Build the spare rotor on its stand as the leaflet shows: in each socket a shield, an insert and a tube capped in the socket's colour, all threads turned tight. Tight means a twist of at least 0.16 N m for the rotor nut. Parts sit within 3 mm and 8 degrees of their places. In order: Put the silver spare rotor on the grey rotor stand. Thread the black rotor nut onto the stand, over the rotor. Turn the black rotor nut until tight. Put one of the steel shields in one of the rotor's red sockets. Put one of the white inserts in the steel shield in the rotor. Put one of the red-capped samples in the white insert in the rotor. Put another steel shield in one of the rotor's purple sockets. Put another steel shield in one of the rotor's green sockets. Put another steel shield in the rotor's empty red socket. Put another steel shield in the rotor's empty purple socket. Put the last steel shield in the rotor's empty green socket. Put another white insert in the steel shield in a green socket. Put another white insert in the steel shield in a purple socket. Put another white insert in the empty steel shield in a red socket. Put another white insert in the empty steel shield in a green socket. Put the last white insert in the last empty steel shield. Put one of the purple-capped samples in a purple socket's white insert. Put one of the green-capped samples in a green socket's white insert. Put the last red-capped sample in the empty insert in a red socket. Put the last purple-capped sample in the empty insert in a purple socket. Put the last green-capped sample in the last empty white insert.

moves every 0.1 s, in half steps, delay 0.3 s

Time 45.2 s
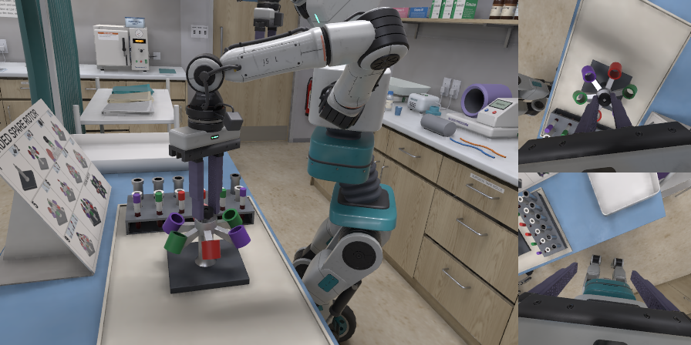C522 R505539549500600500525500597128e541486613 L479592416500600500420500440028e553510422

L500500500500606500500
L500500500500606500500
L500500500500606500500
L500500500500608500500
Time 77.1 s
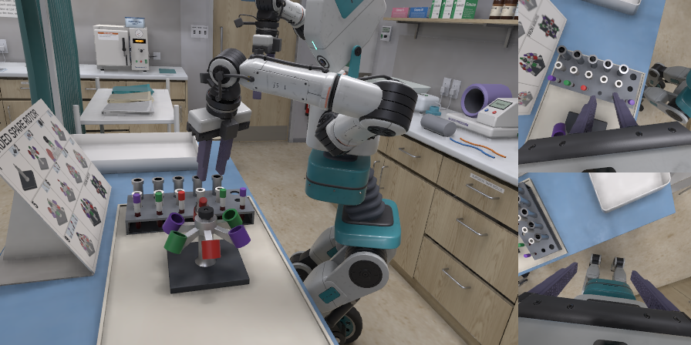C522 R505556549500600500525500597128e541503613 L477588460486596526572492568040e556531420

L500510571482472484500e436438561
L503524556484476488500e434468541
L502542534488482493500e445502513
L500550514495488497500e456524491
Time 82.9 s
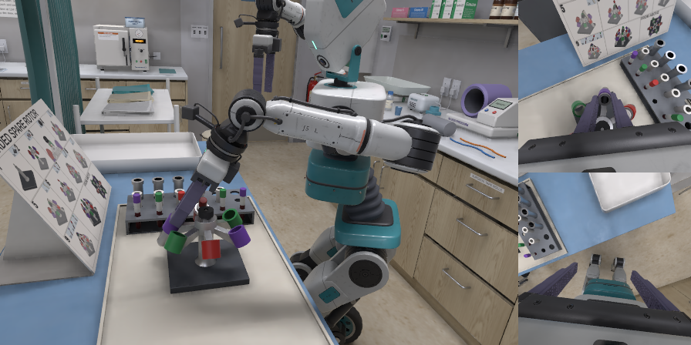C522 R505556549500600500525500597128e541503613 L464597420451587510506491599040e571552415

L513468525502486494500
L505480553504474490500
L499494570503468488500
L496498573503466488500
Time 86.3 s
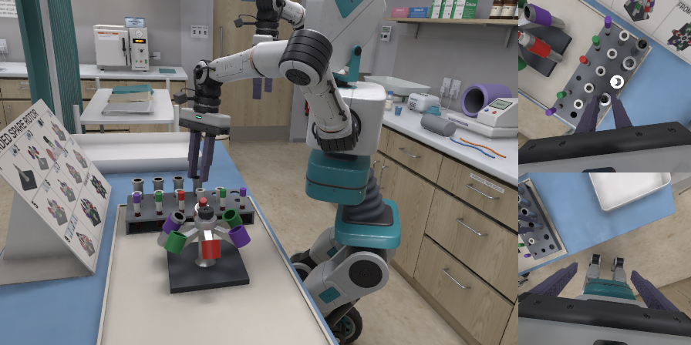C522 R505556549500600500525500597128e541503613 L466601480491598485416500554029e523518438

L503402481496502502500
L507412455491504506500
L512438425486506510500
L517470402483508513500
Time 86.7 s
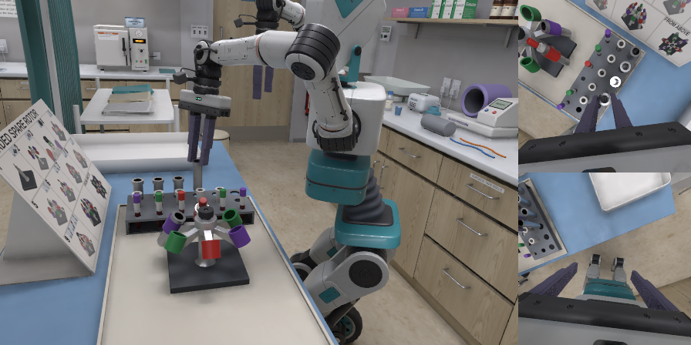C522 R505556549500600500525500597128e541503613 L466584479490598485416500554029e529514439

L517490390482510514500
L516496387482510514500
L518496389480508513500e565554453
L517496390479508515500e581534473
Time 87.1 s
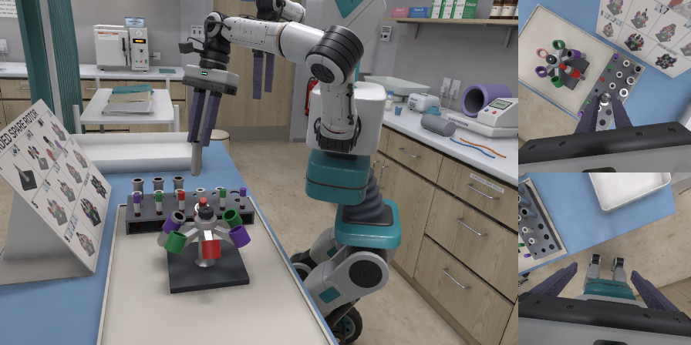C522 R505556549500600500525500597128e541503613 L469572458479595475420498560029e540521428

L517496390479508515500e588532480
L518496389479508515500e586540483
L517504395480508513500e584540491
L516514404481508512500e579544495
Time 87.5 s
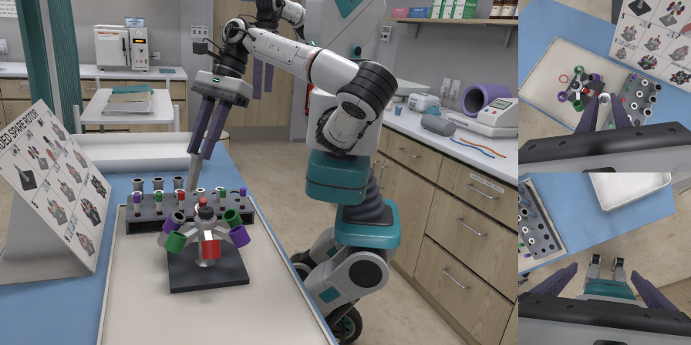C522 R505556549500600500525500597128e541503613 L472572437468588466424497565029e557532420

L513526430485506509500e559542497
L507536462489504507500
L502528485
L500512496
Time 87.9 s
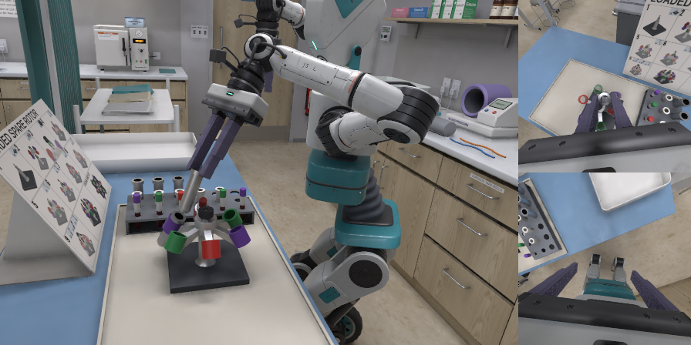C522 R505556549500600500525500597128e541503613 L475573415457579457428499570029e573542418

L500502500
hold
hold
L498502499499500502500
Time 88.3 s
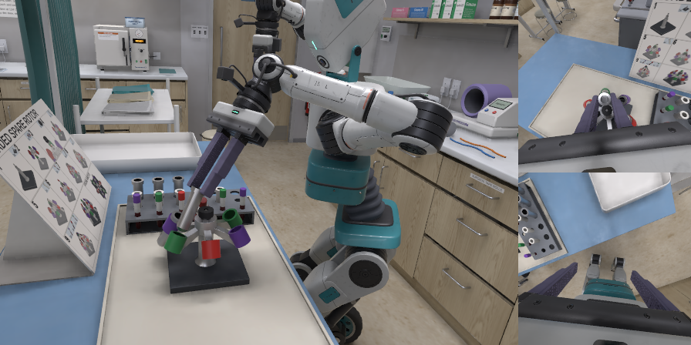C522 R505556549500600500525500597128e541503613 L476578412455577455429500571029e576543418

L498506496496500502500
L494512494
L491518492
L487530487
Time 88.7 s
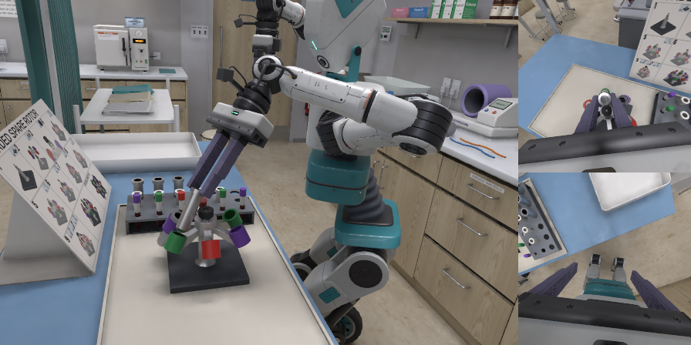C522 R505556549500600500525500597128e541503613 L476579412454576454429500571029e576543418

L483544482
L477554476
L478554479
L482544484
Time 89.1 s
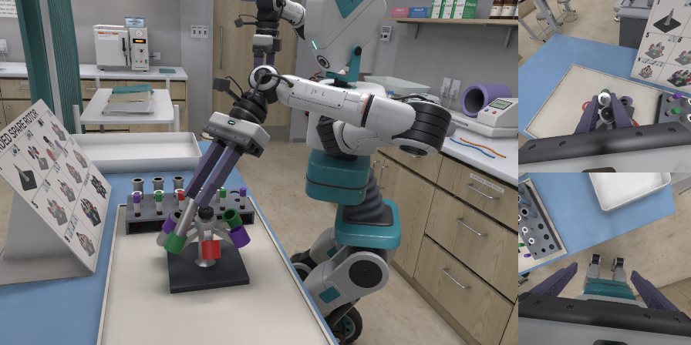C522 R505556549500600500525500597128e541503613 L473586409454576453429500571029e575544418

L487532487
L493518493
hold
hold
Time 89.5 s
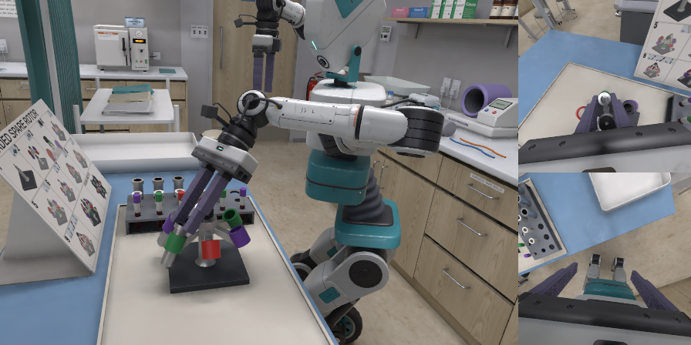C522 R505556549500600500525500597128e541503613 L469596405454576454429500571028e572545417

L500500500500500500511
hold
hold
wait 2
L502482504
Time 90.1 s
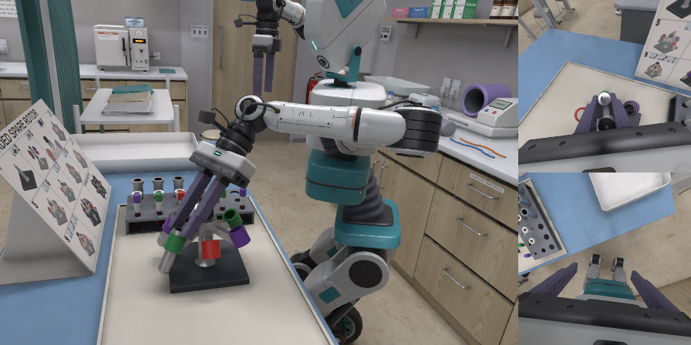C522 R505556549500600500525500597128e541503613 L468596405454576453429500571030e572545417

L505460508
L501444524506492499500
L496438547511482497500
L489456566514474497500
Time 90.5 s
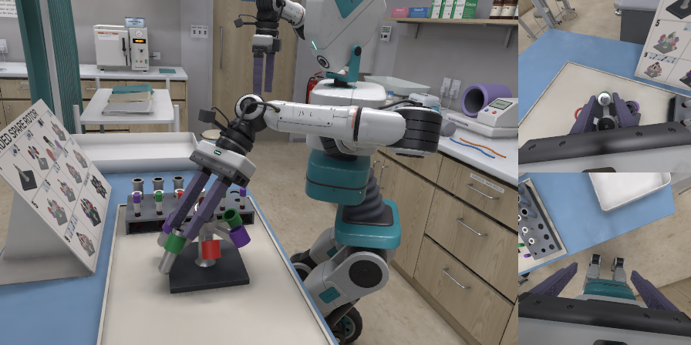C522 R505556549500600500525500597128e541503613 L469594405454576453429500571039e572544417

L484482578515470495500
L483500572515472495500e399508495
L484508559514476497500e418506503
L490508550511478497500e430506506
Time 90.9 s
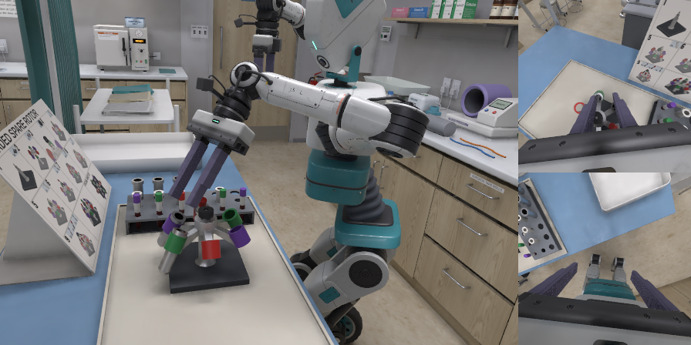C522 R505556549500600500525500597128e541503613 L467582419464581454418496557039e555546414

L490508550513478499500e447484514
L488508554513478499500e464444527
L484506559514478497500e473418540
L483506568515476498500e466420547
